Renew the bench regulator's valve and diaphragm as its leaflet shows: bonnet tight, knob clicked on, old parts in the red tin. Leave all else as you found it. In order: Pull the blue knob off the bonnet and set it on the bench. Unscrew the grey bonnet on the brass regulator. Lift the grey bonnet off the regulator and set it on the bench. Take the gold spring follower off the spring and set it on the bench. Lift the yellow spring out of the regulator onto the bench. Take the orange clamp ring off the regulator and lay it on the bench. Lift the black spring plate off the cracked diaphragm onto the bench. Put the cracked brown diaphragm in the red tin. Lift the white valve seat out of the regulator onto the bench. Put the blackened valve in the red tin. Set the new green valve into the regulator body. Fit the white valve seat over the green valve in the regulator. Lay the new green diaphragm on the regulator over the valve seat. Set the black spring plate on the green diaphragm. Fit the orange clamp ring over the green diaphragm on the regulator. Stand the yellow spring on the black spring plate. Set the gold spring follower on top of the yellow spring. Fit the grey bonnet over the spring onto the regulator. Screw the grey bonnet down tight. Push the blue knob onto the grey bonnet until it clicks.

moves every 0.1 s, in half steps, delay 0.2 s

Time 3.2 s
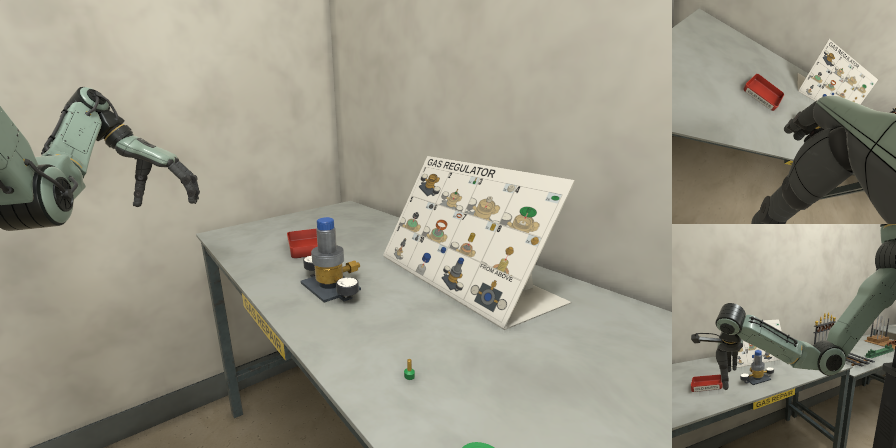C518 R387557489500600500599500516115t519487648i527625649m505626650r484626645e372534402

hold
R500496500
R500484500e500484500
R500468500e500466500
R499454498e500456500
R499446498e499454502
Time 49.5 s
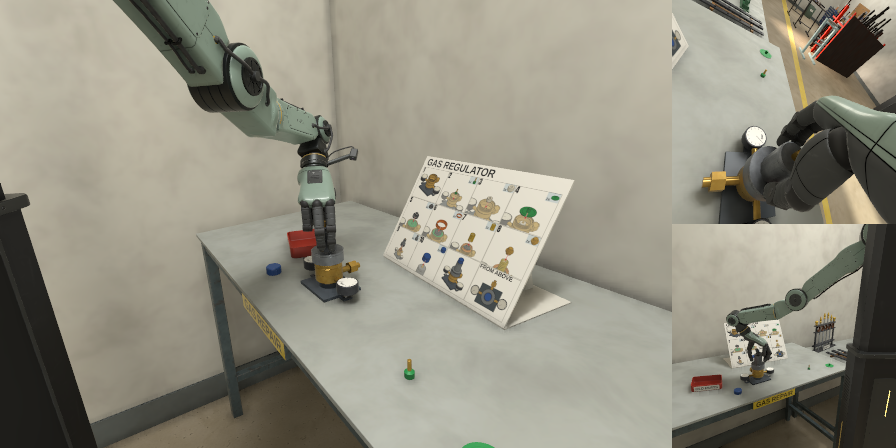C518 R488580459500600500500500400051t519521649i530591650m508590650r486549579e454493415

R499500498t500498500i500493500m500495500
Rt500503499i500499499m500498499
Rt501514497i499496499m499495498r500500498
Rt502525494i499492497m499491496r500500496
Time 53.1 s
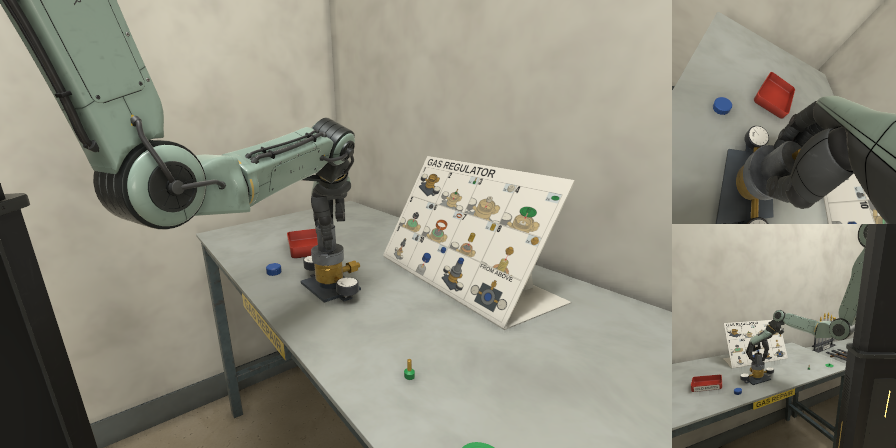C518 R488580460501600500486500599035t519528648i531582650m508582650r486552568e441524363

R502498499499420502500
R502498499499416502500t503525494
R500498500498414501500
R500498500498414501500
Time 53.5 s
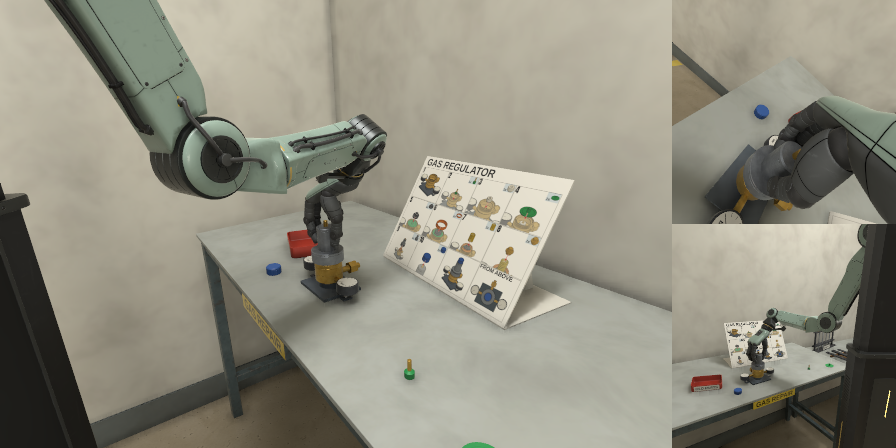C518 R488580460501600500440500580035t518528648i531582650m508582650r486552568e453519374

R500498500498414501500
R500498500498416501500
R500498500498418501500
R500498500500422500500
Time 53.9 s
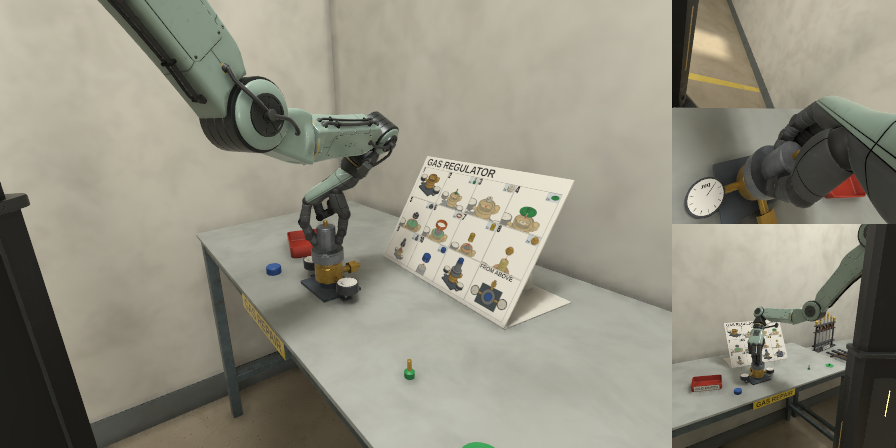C518 R488580460500600500402500518035t519528649i531582650m508582650r486552568e465507391

R500492500500448500500
R500484500
R500484500
R499490498500500500500
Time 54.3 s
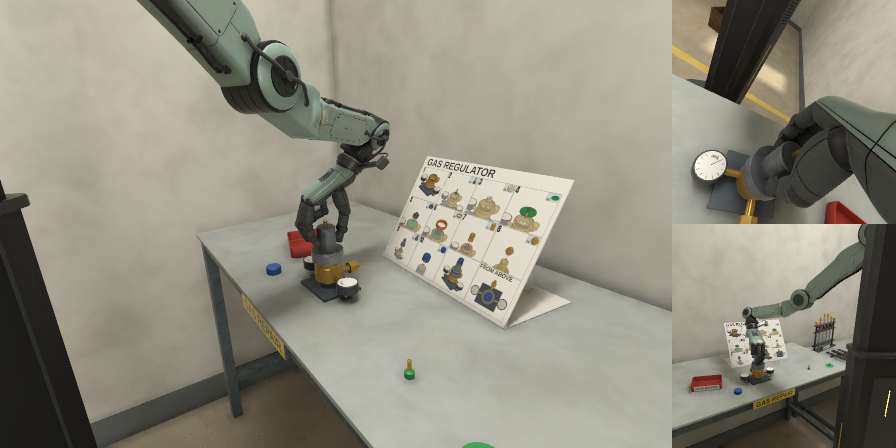C518 R488579460500600500404500472035t519528649i531582650m508582650r486552568e470495406

R499492498
hold
hold
R501486502500514500500t504525493i497487497
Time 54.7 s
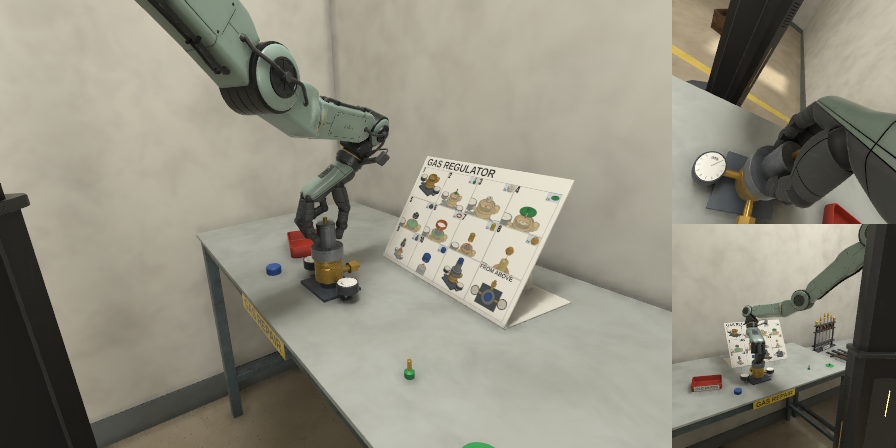C518 R488577459500600500404500472035t519528649i531582650m508582650r486552568e469495406

R501472502500530500500
R499460498500540500500
R499454496500548500500
R499452498500552500500
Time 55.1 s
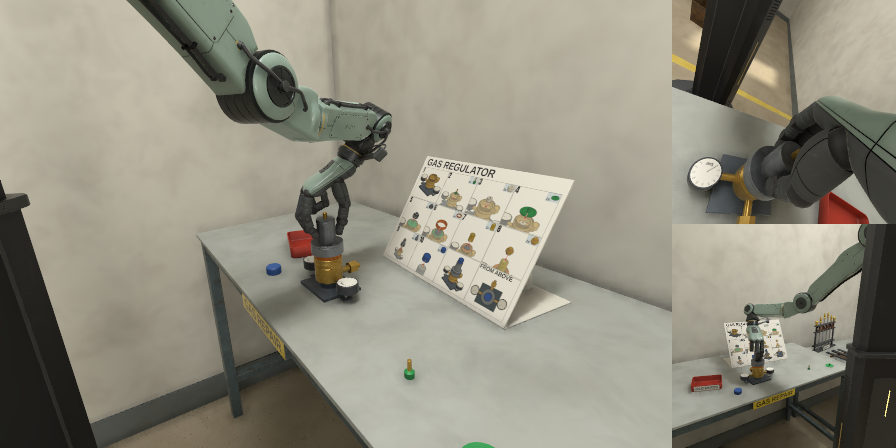C518 R488574460500600500401500486035t520528649i530582650m508582650r486552568e469498402

R499452498501552502500
R500452500501552502500
R504454499500550500500
R519460488500550500500
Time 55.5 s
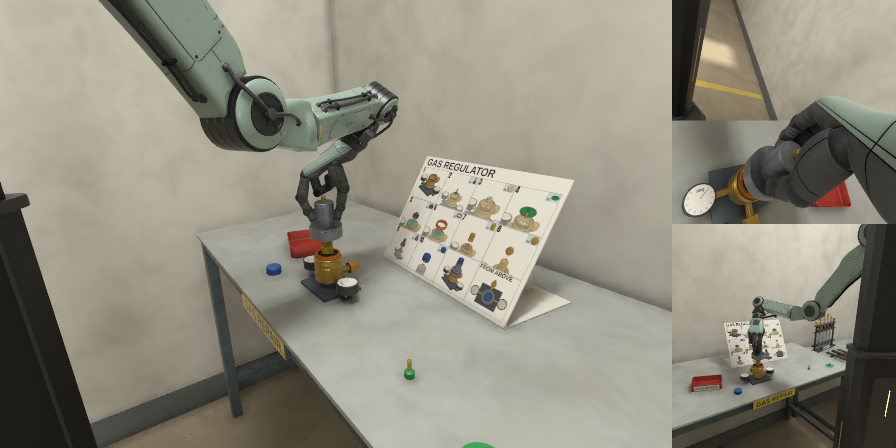C518 R488564460500600500403500526035t520528649i530582650m508582650r486552568e465507392

R536468479500552500500
R547482474500556500500
R551492475500560500500
R552496472500560500500t501525493
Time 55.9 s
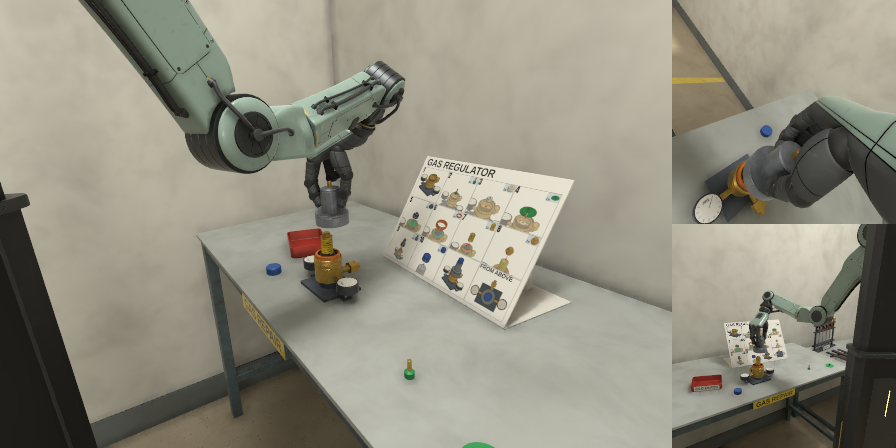C518 R494556457500600500421500561035t520528649i530582650m508582650r486552568e462513383

R552496472500560500500
R550498473499560498500
R550498473499562498500
R550496473501562498500
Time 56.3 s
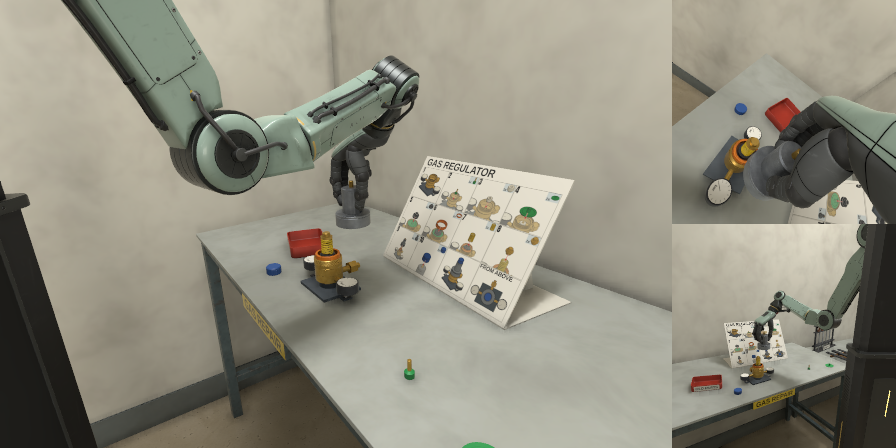C518 R505556451499600500457500590035t519528649i530582650m508582650r486552568e460517373

R552498472501560498500
R552500472499560498500
R551504475499560498500
R551514475499560498500
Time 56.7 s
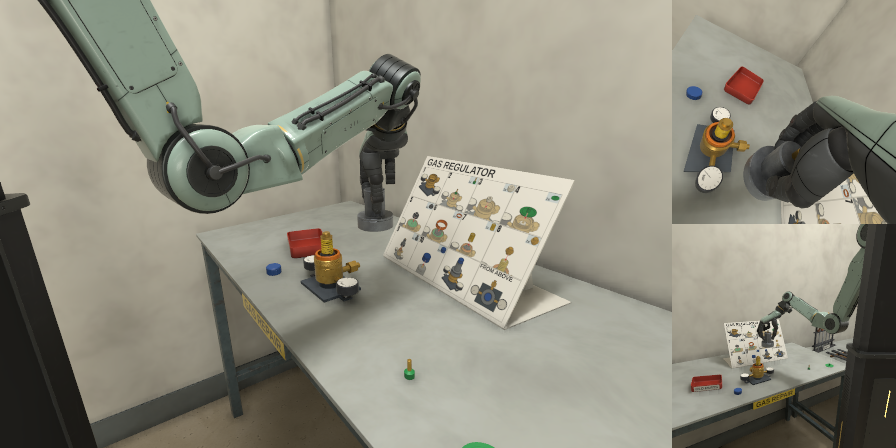C518 R517556445500600500502500600035t519528648i530582650m508582650r486552568e455521366

R545524476499554498500
R528526483499536498500
R512522492499516498500
R503514497
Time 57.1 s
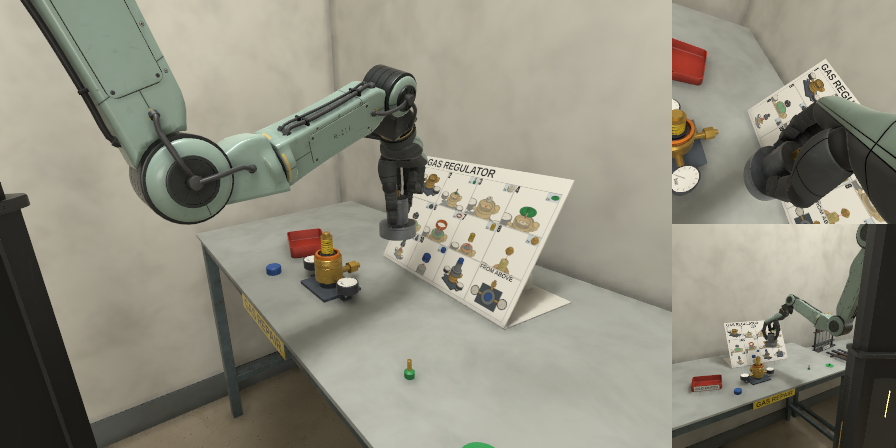C518 R527560440499600500543500590035t519528648i530582650m508582650r486552568e451522362

hold
hold
hold
hold
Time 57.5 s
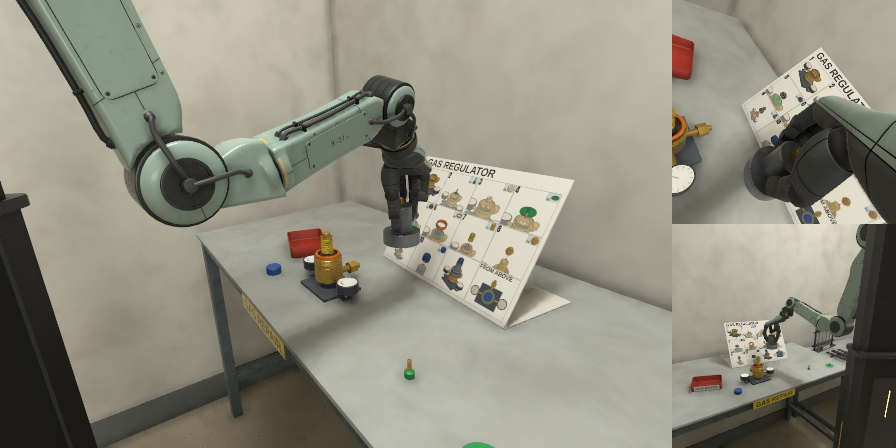C518 R528563439500600500547500588035t519528648i530582650m508582650r486552568e450523361

hold
R498504501e501508502
R500516500e501520502
R500530500e501534502
R500542500e500540500
R500548500e498542499
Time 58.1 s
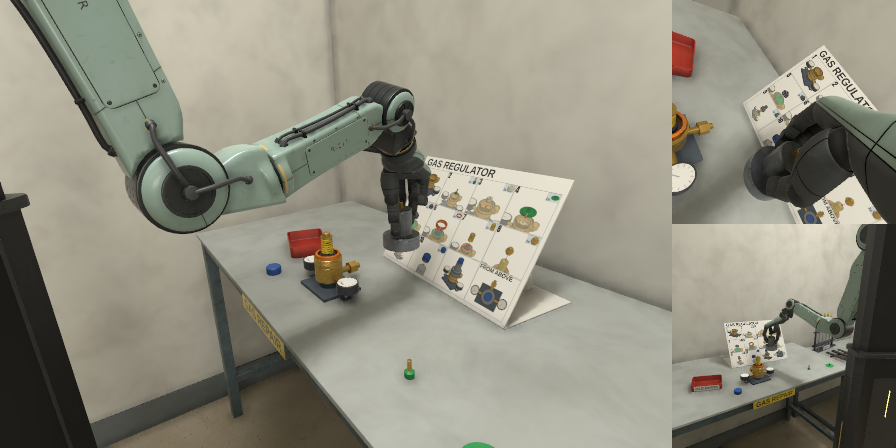C518 R528566439500600500547500588035t519528648i530582650m508582650r486552568e449525361

R500542500e500540500
R499536498e500540500
R499536498e500540500
R500536500e500540500
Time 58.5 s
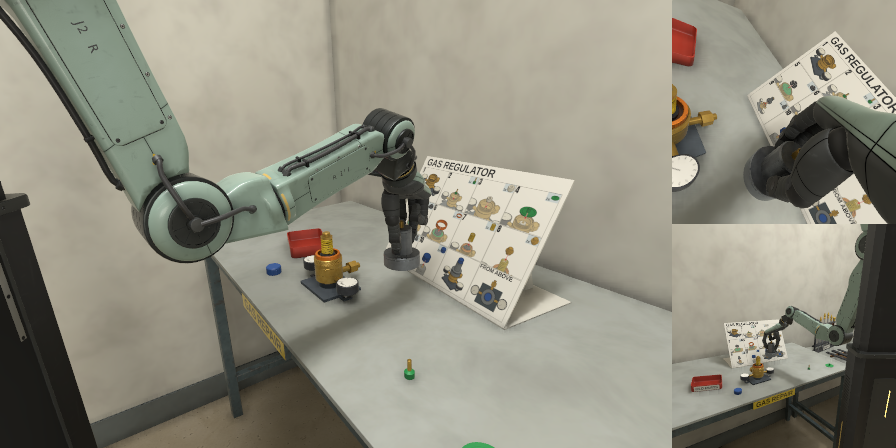C518 R528576439500600500547500589035t519528648i530582650m508582650r486552568e449534361

R500536500e501540502
R498534501e500540500
R498536499e500540500
R499536498e500540500
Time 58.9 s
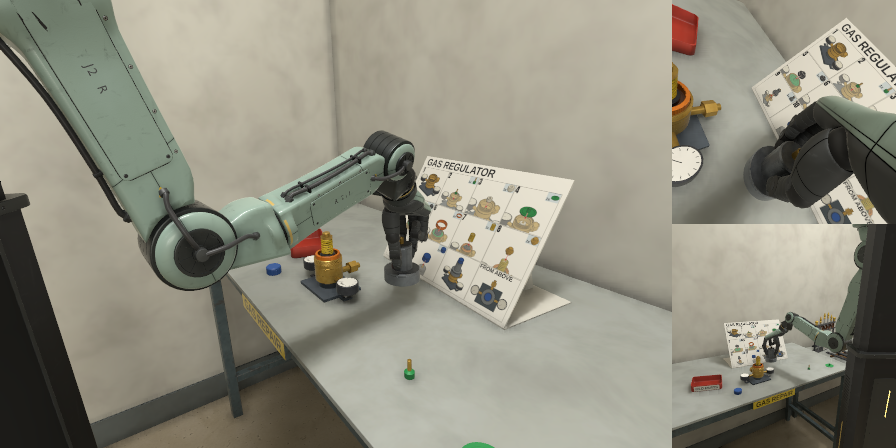C518 R528586439500600500547500589035t519528648i530582650m508582650r486552568e449543361

R500530500e502540501
R500518500e503536503
R500506500
hold
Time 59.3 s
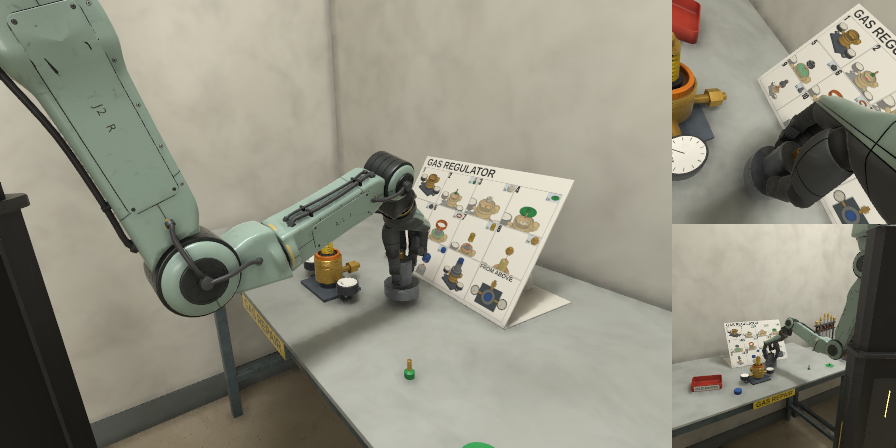C518 R528593439500600500547500589035t519528648i530582650m508582650r486552568e449552361

hold
hold
hold
hold
R499498498
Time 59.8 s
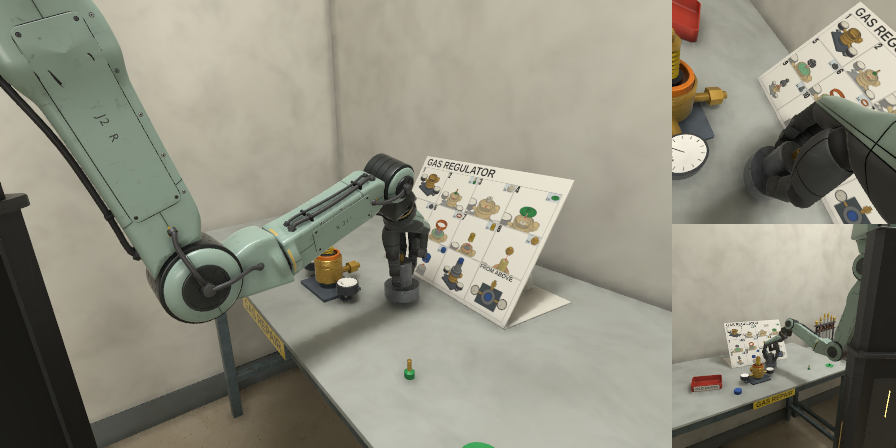C518 R528594439500600500547500589035t519528648i530582650m508582650r486552568e450554361

R499506498
R499514498
R499514498
R500508500
hold
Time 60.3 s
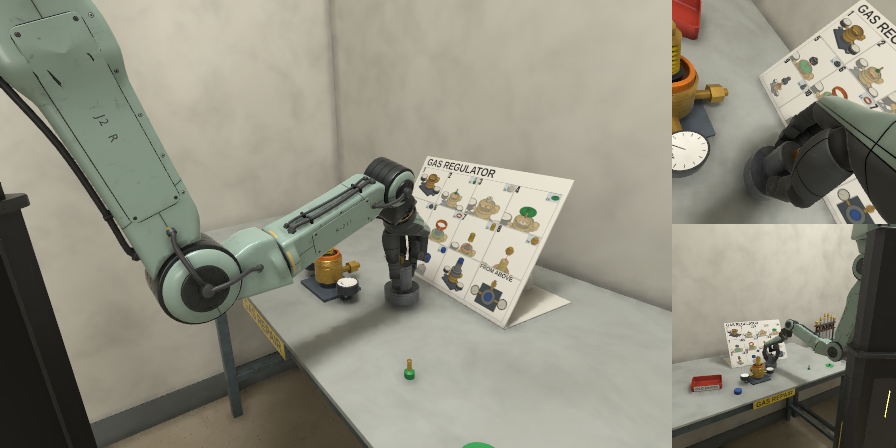C518 R528596439500600500547500589035t519528648i530582650m508582650r486552568e449554361

R498498501
hold
hold
R500502500t502519495i499489497m500491497
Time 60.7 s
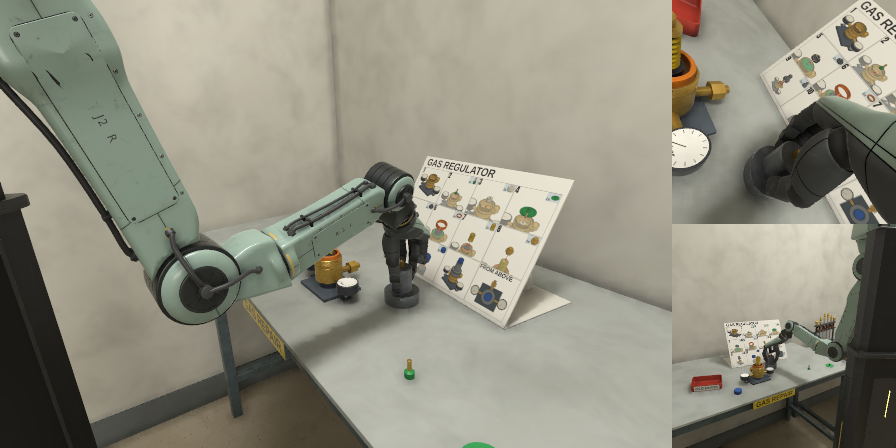C518 R528598439500600500547500589035t519528648i530582650m508582650r486552568e449554361

Rt501506499i500496499m500497499
Rt500499500i500501500m500501500
hold
Ri499501500m500501500
R499498498t500500499i500501500m500501500
R499484498t500498500i500503500m500503500
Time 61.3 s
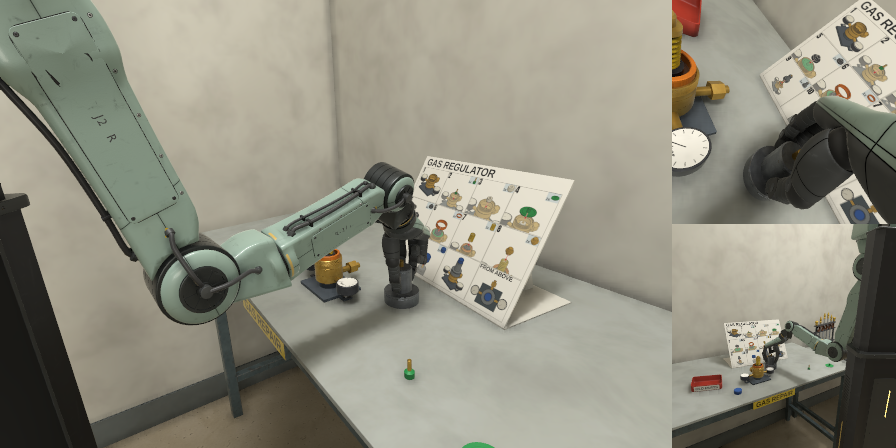C518 R528598439500600500547500589039t519526649i530584650m508584650r486552568e449554361

R500468500t500494500i500508500m500507500r500499503
R500454500t500493500i500509500m500509500r500498507
R500446500i500506500m500506500r500497508
R500442500t501498500r500498507
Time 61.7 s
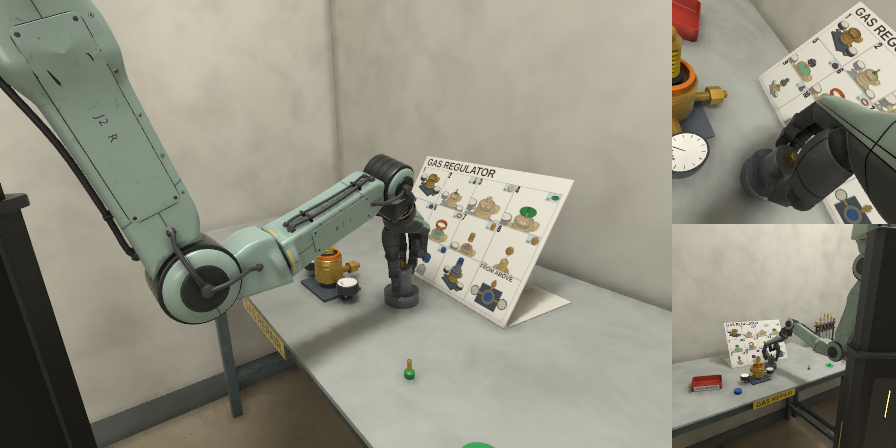C518 R528593439500600500547500588048t519522648i530590650m508589650r486551570e449554361

R500446500r500499505
R500460500
R500476500
R500490500r500500501
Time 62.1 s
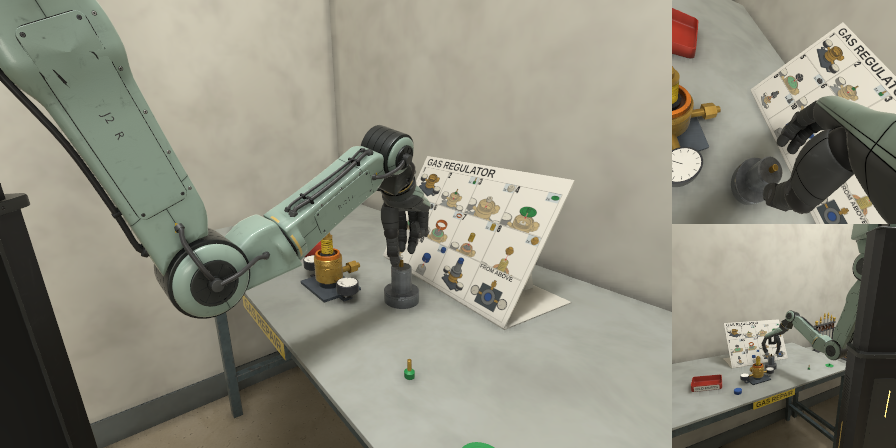C518 R528582439501600500547500588056t519519648i530593650m508593650r486548578e452553362

R500498500
hold
R500500500
hold
Rt500497501i499505501m499495498
Rt500487502i496515502m498476485
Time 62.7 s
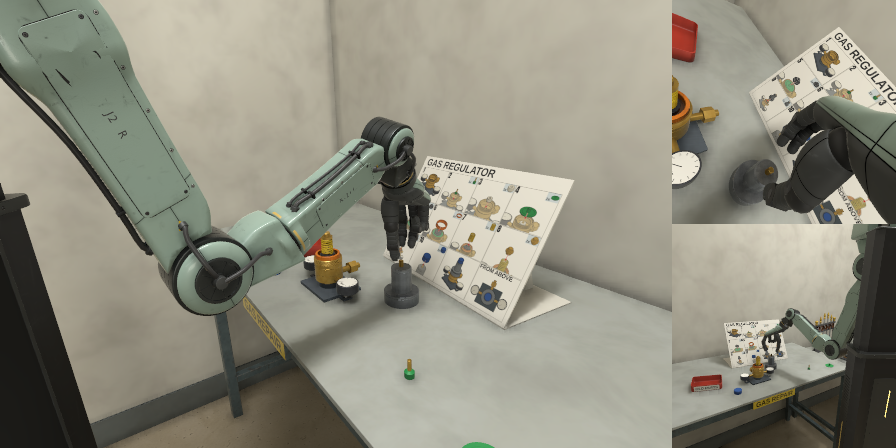C518 R528579439500600500547500588056t520519648i530593650m508593650r486548580e453553363

Rt500477501i494525500m499466467
Rt500474498i493525497m500468451
Rt500482497i493515496m502484459
Rm501495480
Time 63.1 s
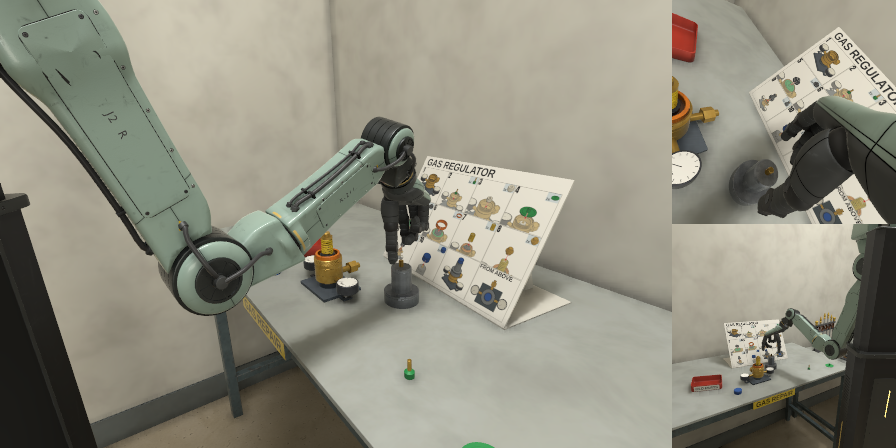C518 R528579439500600500547500588069t519500650i525615651m506562624r486548580e453553363

Rm500498492
Rm500500496
hold
hold
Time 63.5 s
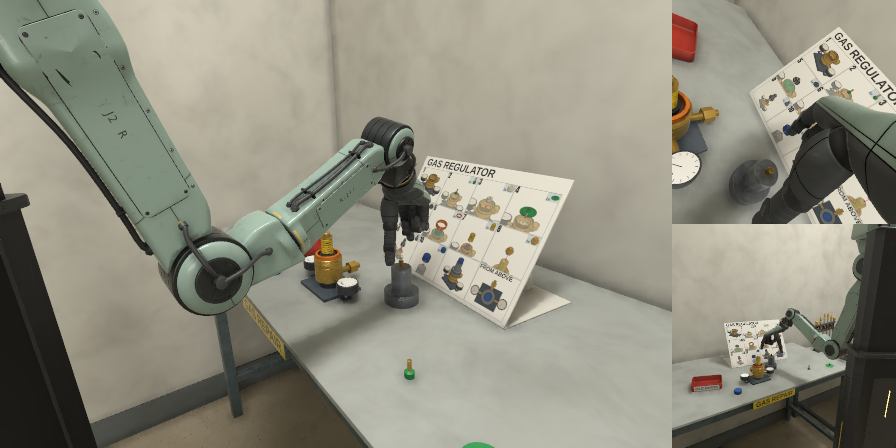C518 R528579439500600500547500588082t519488647i520625648m508552592r486548580e453553363

R495480504t500504501i500496501
R484460509t500509501i500489502
R457450523t500511501i500486502
R430452537t500511500i500487501
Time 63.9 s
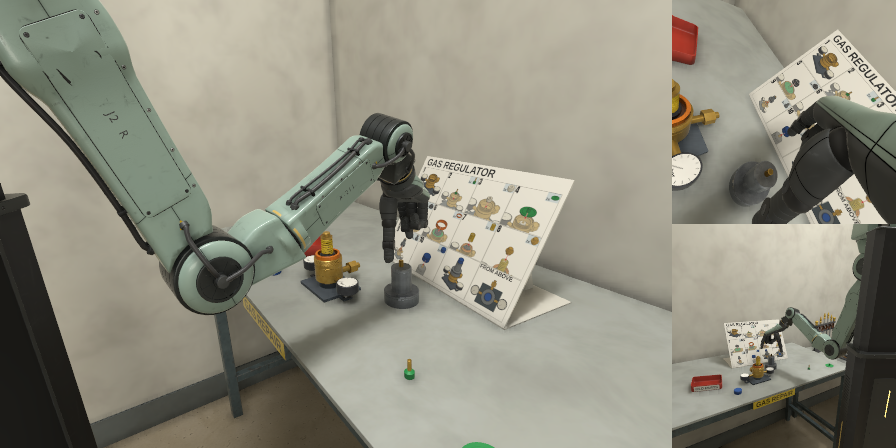C518 R527576439500600500547500588079t519490648i520622649m508553590r486548580e453553364

R412466547t500511500i500489500
R404482551t500511500i500490500
R403494553t500511500i500490500
R405500553t500511500i500489500
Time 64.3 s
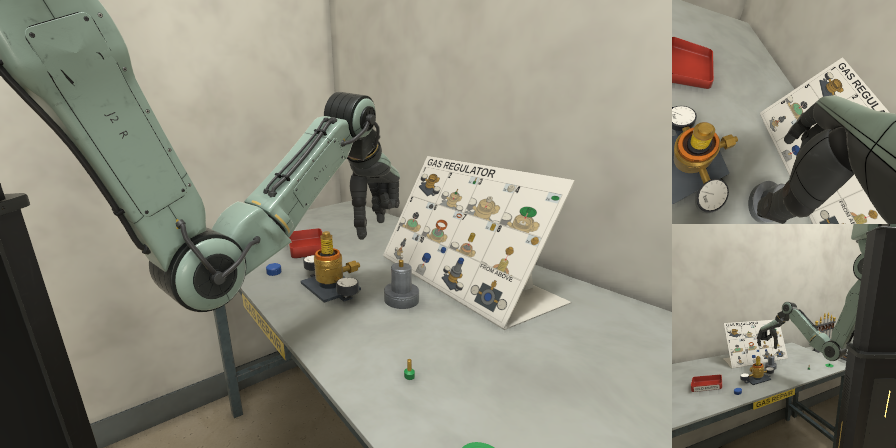C518 R511567448501600500547500588055t519504649i520605650m508553590r486548580e449553366

R417514545t500511500i500489500
R433526536t500510500i500490500
R462536519t500509500i500495500
R487542506t500501500i500497500
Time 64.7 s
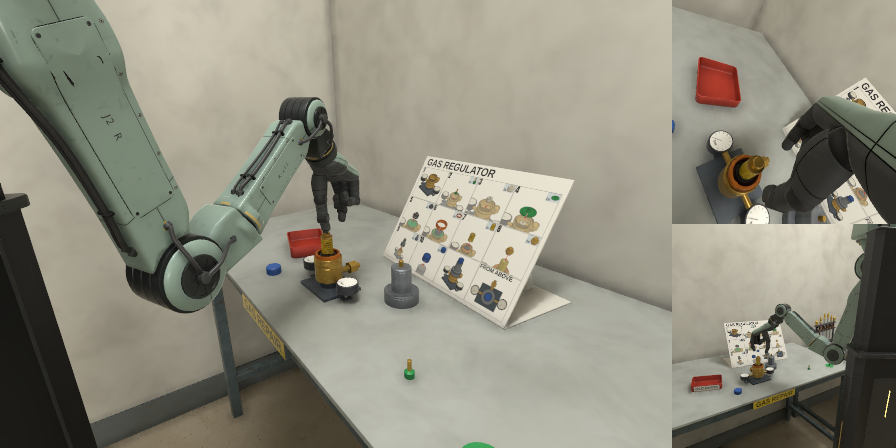C518 R492569458501600500547500588035t519518649i520591650m508553590r486548580e442554367

R500534500t501508499i501489498m500500497r500501498
R501520498t500501500i499498500m500500499r501500500
Rt500501500i500499500
R500502500t500499501i499504501m500500502r500500501
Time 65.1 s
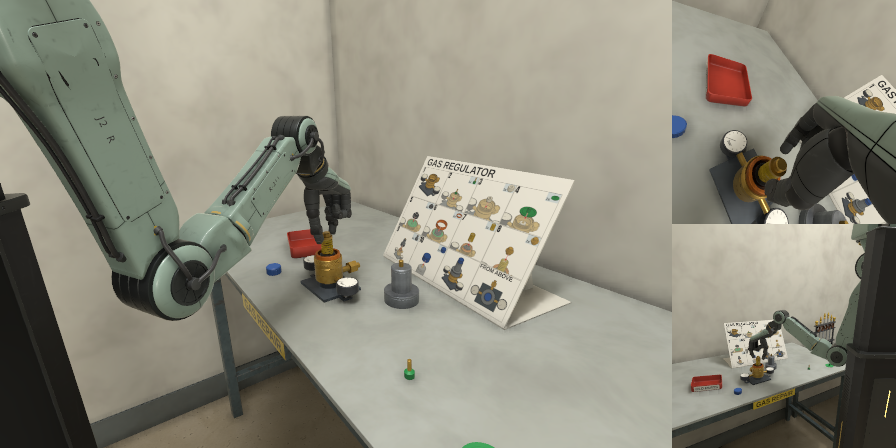C518 R489576460500600500547500588023t520526648i521582649m508552588r486549579e439555364

hold
hold
Rt500503500i500497500
Rt500506500i501494500
Rt500509500i501491500
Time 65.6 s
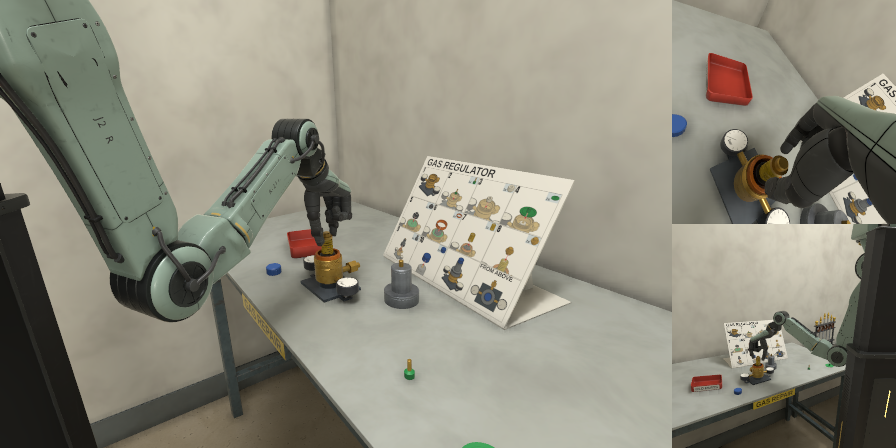C518 R489577460500600500547500588025t520526649i520586650m508552590r487549580e438555364

Rt500511500
Rt499506500i500494500
Rt500501499i500497499
Rt501504498i501493498m500500499r500500499
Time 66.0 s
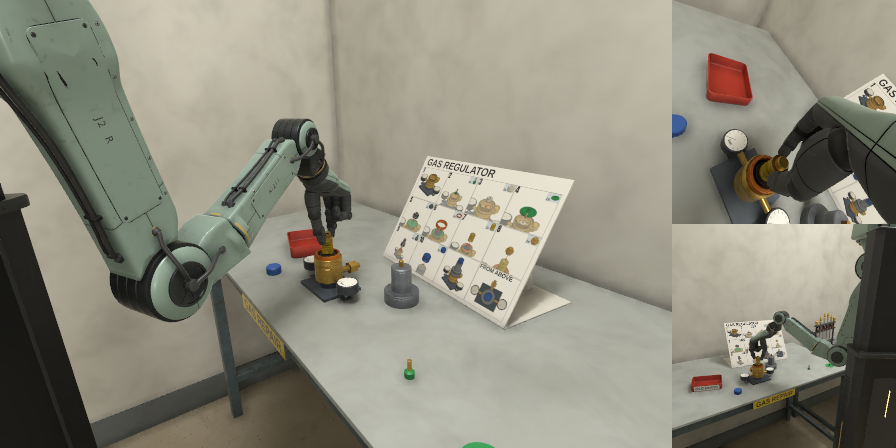C518 R489577460500600500547500589012t520535650i521578651m508552590r487549580e438555364

Rt501509497i501491497m500499496r500500496
R500498500t501511497i501490497
R500486500m500500496r500500496
R500472500m500500496r500500497
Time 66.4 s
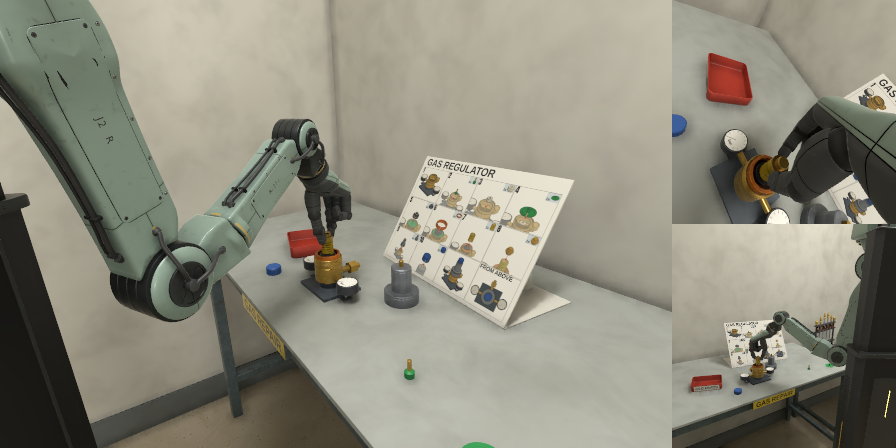C518 R489577460500600500547500589011t520534649i521576650m508552587r487549577e438555364

R500462500m500500496r500500497
R504458499m500500496r500501497
R527462498
R553474497m500500496r500501497
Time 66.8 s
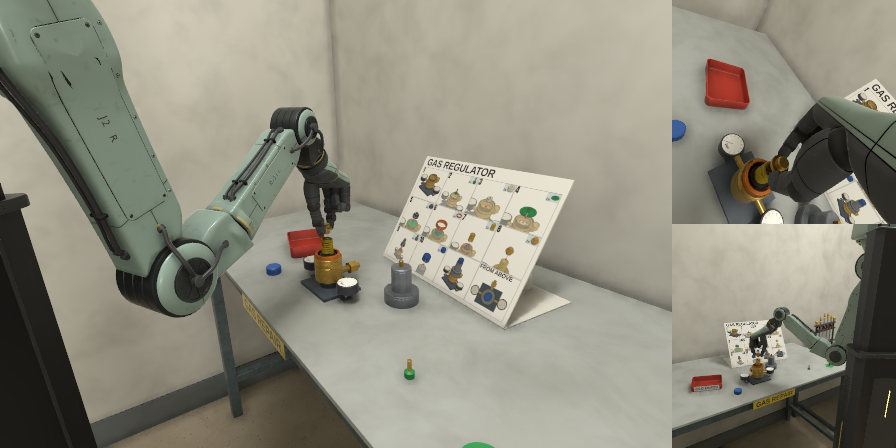C518 R489571460500600500547500588010t520535648i521576650m508552582r487549573e439555366

R580500495
R595528497m500501497r500501497
R591556496
R576576496
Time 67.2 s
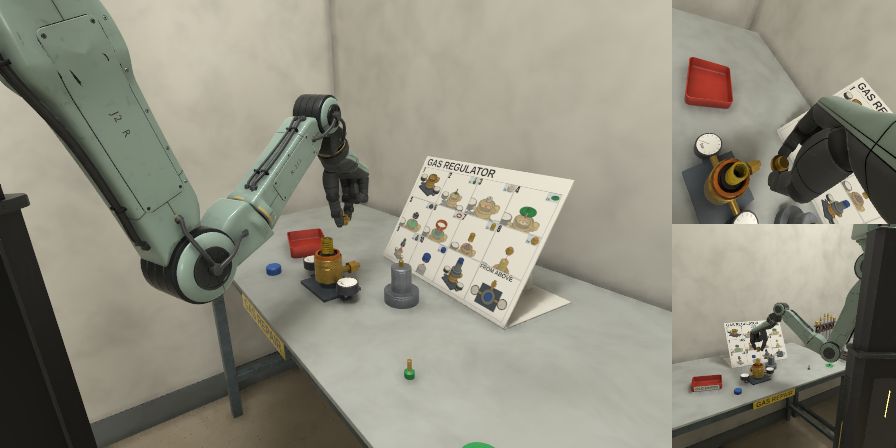C518 R502568459500600500546500589010t520535648i521576650m508552578r486550570e445553370

R555592496m500501498r500501499
R537604498
R520606496
R508598498
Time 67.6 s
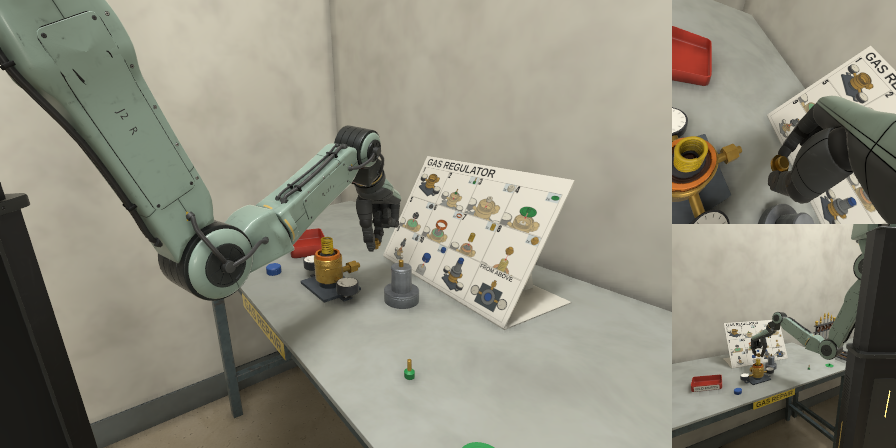C518 R517586459499600500546501589011t520535648i521576650m508554576r486551568e451552370

R500570500
R498542501
R498522501
R498514499
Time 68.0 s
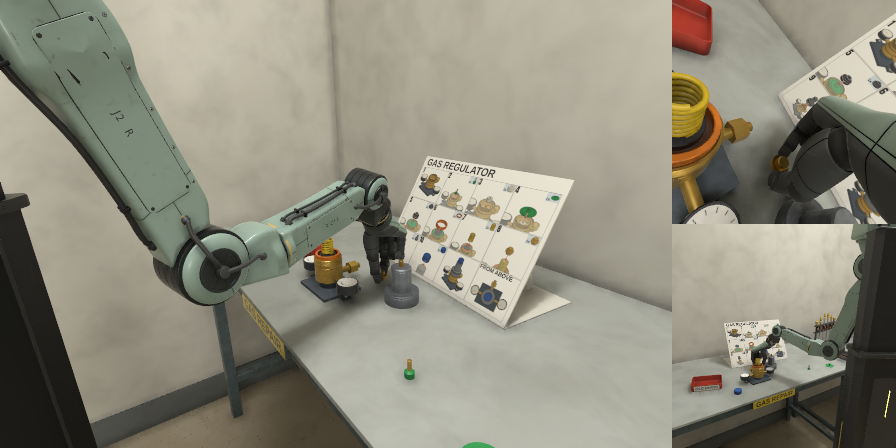C518 R519604459500600500547500589011t520535648i521576650m508554575r486552567e450552368

hold
R498502501
hold
R500500500
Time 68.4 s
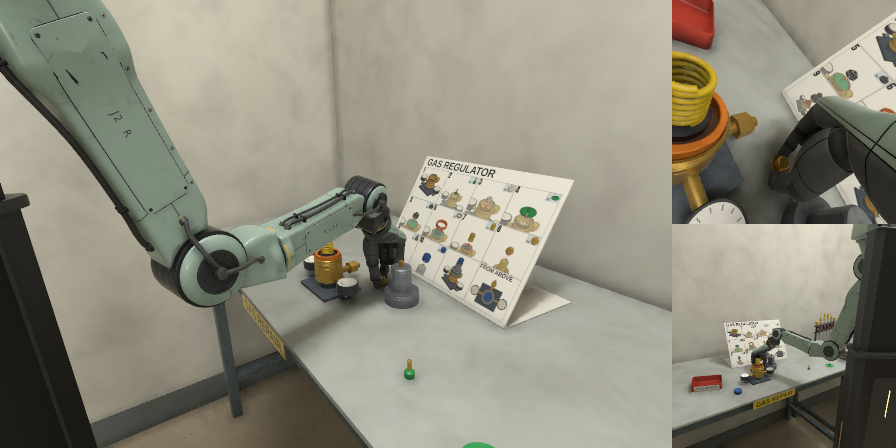C518 R519606458500600500547500589011t520535648i521576650m508554575r486552567e449553368

Rt500507498i501493498
Rt500502500i500497500
Rt500499500i500501500
hold
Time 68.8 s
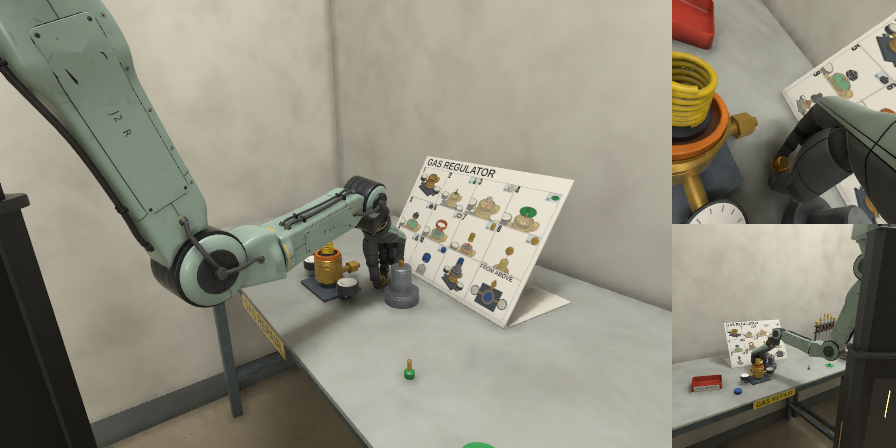C518 R519606459500600500547500589011t520535648i521576650m508554575r486552567e449553368

Ri500501500
Rt500499500i500501500
R500496500t500497500i499503500
R500472500t500493500i499507500m500499504r500499503
R500444500i499507500m500499507r500499506
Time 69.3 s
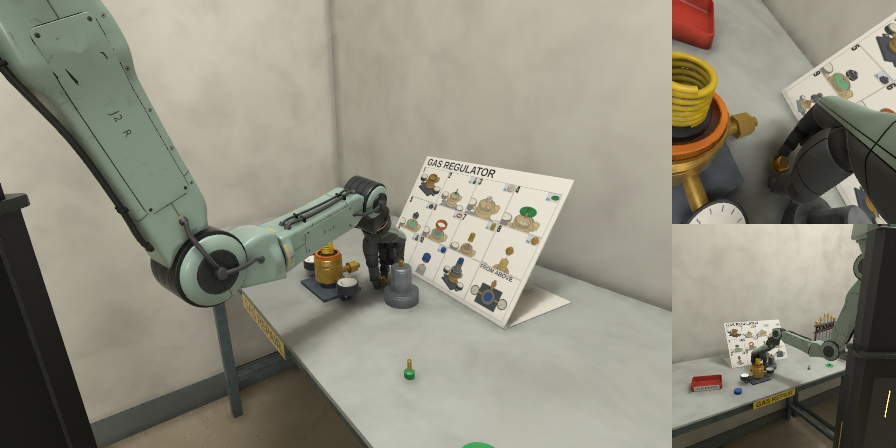C518 R519606459500600500547500589015t519532649i520579650m508554575r486552567e449553368

R496424499m500501508r500499506
R490416501i500502500m500500507r500499507
R478412502m500499506r500499506
R463414502m500499505r500498505
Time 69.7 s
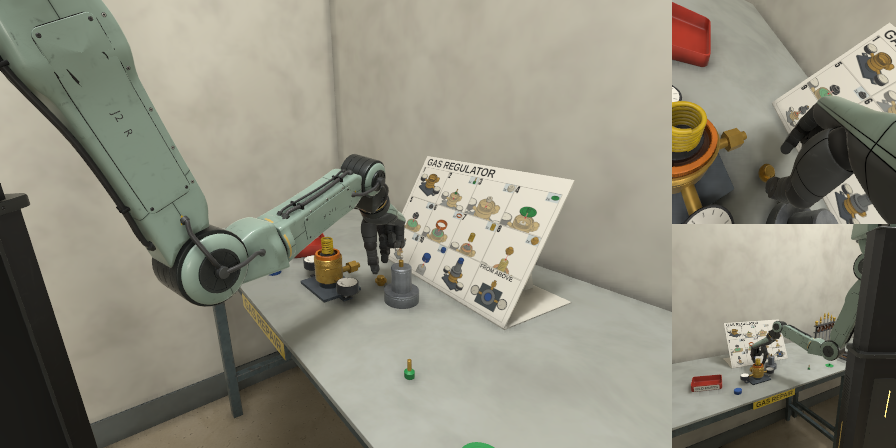C518 R518593459501600500547499588025t519526649i519586650m508553583r487550574e450552368

R444424502
R426438503m500500502
R414458504
R409478504
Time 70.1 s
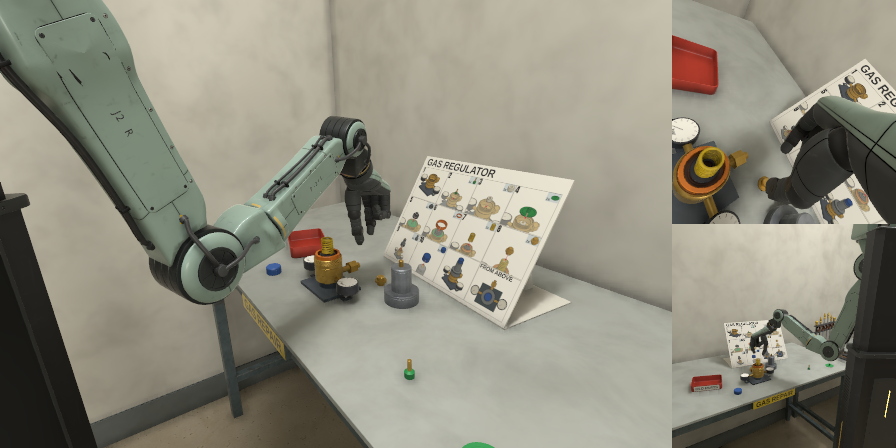C518 R509576459501600501547499588025t519526649i520587650m508552588r487548579e448553369

R424500504
R442520502
R469536501
R492540500
